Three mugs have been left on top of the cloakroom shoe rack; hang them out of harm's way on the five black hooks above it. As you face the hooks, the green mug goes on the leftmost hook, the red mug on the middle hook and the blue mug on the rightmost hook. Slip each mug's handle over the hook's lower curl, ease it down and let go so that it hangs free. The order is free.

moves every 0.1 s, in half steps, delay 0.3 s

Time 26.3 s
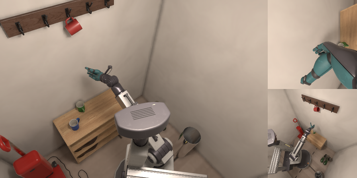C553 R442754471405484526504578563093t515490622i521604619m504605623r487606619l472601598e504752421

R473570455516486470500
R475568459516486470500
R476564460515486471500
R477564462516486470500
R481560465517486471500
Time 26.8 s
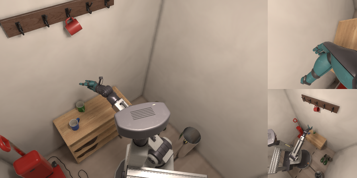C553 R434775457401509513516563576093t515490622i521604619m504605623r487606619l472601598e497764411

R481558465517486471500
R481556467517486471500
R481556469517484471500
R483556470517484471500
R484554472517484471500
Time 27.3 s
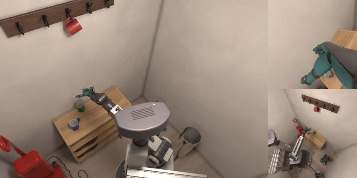C553 R427794446406535503520544588093t515490622i521604619m504605623r487606619l472601598e491773404

R485552474517484471500
R486550476520484472500
R486548476520484472500
R487546478518484473500
R487546478518484473500
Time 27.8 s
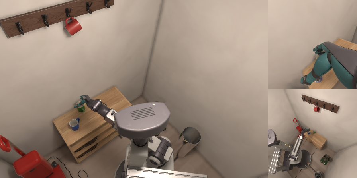C553 R423810437419559498514523596093t515490622i521604619m504605623r487606619l472601598e484781398

R489544478518484473500
R488544479517484471500
R489544483518484473500
R489540483518484473500
R489540483520484472500
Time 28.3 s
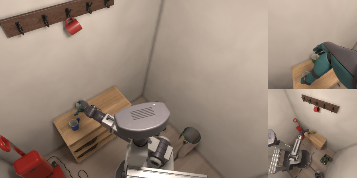C553 R420824431438578499502502600093t515490622i521604619m504605623r487606619l472601598e476788392

R488538484520484472500
R488538486518484473500
R487538486518482473500
R488536488519484475500
R487536486519484475500
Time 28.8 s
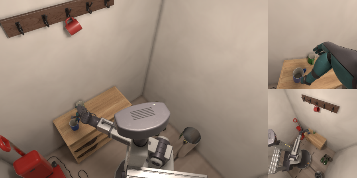C553 R417836426460591507484485598093t515490622i521604619m504605623r487606619l472601598e468795387

R487534486518484473500
R486534489518484473500
R486532489519482475500
R486532489519482475500
R484530490518484473500
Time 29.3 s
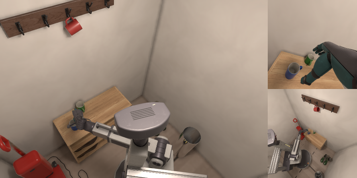C553 R413846423482596520464474590093t515490622i521604619m504605623r487606619l472601598e460804381

R482532491518484473500
R482532491521484474500
R481530489521484474500
R479530490519484475500
R478530491519484475500
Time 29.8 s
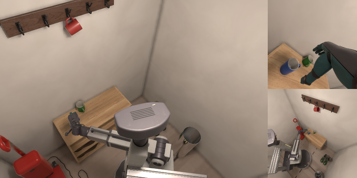C553 R409855420501593537443470577093t515490622i521604619m504605623r487606619l472601598e452812376

R478532491520484472500
R475532490520484472500
R472534489519484475500
R472536489519486475500
R473540491520486472500
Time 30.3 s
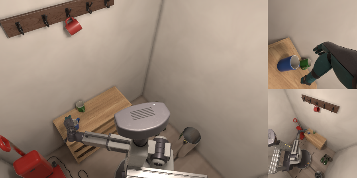C553 R403864418517581556425474561093t515490622i521604619m504605623r487606619l472601598e442823370

R472542489520486472500
R471546490518486473500
R471552492518486473500
R478560495516488474500
R487562502515490477500
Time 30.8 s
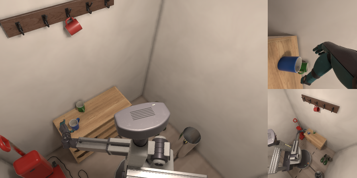C553 R395875415527563573412486546093t515490622i521604619m504605623r487606619l472601598e431837365

R496552506511492481500
R504538507506496486500
R505518506
hold
hold
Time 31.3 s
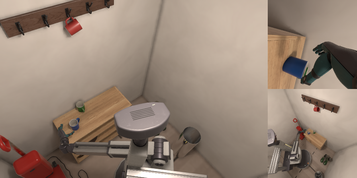C553 R392889415532547582407499537093t515490622i521604619m504605623r487606619l472601598e426853363

hold
R501500502
hold
R498498501
hold
hold
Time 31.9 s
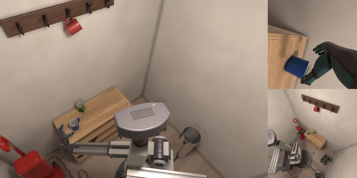C553 R392890416533547582407500537093t515490622i521604619m504605623r487606619l472601598e426854363

hold
R508508512
R512518525
R518528540
R522534549500498500500
R523536551
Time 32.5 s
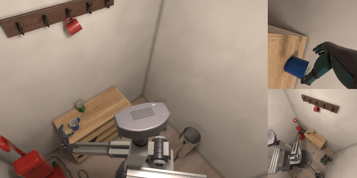C553 R392892417533547582407500537093t515490622i521604619m504605623r487606619l472601598e426856365

R520534546
R519530542
R516526537t500502500i500498501m500497500r500498500l500499501
R512520530i500499500m500499500r500496500l500497502
R509514522t500511502i500495502m500496501
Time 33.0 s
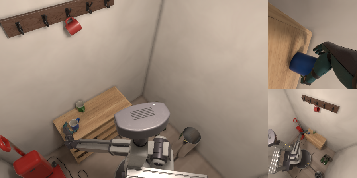C553 R397901430532547582407500536093t515490622i521604619m504605623r487606619l472601598e431864376

R505506511t500501500i500499500m500498500r500499500l500499500
Rt500501500m500499500r500499500
Rt500512501i500494502m500496501
Rt500498499i500499500m500499500
Rt500502500i500498501m500498500
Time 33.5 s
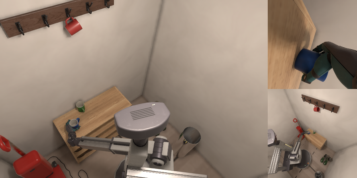C553 R400905436532547582407500536091t515495623i521601620m504601623r487602619l472599600e432867380

Rt500494498i500502499m500502499l500499500
Rt500497499
hold
Rt500499500l500499501
hold
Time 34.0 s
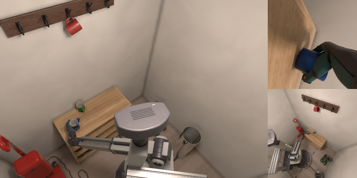C553 R400905436532547582407500536087t515497623i521599621m504599623r487601619l472599600e432867380

R503498501
Rl499501500
Rt500503500i500497501m500496500r500497500l499499500
Rt500505500i500496501m500494500r500495500l499500500
Ri500496501m500494500r500495500l500501499
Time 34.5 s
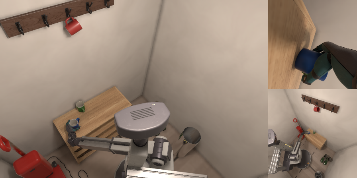C553 R400905436532547582407500536091t515494622i521600620m504601623r487601619l472598600e433867380

Rt500505500i500496501m500494500r500495500l500504498
Rt500505500i500498500m500494500r500495500
Rt500505500i500498500m500494500r500495500
Rt500499500i500498500m500494500r500495500
Ri500495501m500495500r500495500
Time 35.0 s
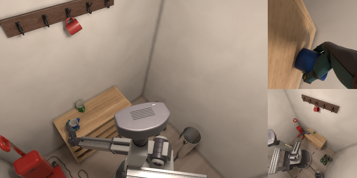C553 R400905436532547582407500536078t515500622i521594622m504593623r487594619l472601599e433867380

Ri500492501m500499500r500495500
Ri500490501r500495500
Rt500508501m500498500r500494500
Rt501525499i500486501m500493500r500495500l500499500
Rt502541495i499480500m500489499r500496500l500499501
Rt503544493i499477499m500490499r500495500
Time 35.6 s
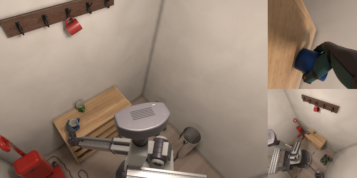C553 R400905436532547582407500536074t515498622i521587622m504588623r487586619l472601598e433867380

Rt503544492i499475498m500489498
Rt503543492
Rr501494500l500499501
hold
hold
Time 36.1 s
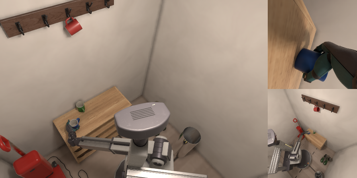C553 R400905435532547582407500536069t515502623i521586623m504585623r488585619l472600599e433867380

R500494500l500498501
R501480502e497484499
R501464502e497468499
R503456501e498460496
R502454499t498542492m501489499l500501500e496456497
R500454500e496458497
R501458502e496460500
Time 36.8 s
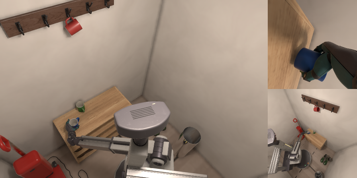C553 R400899436532547582407500536069t518502623i521587622m504586623r488585620l472598600e433861380

R501466502l500499501e497468499
R503482501
hold
Rt497542491l500498501
R501496502
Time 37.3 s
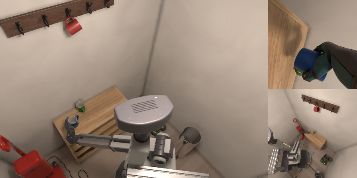C553 R400890435532547582407500536069t517502623i521587623m504586623r488585620l472598601e433852380

hold
R501496502
R503482501l500498501
R503464501
R506442504
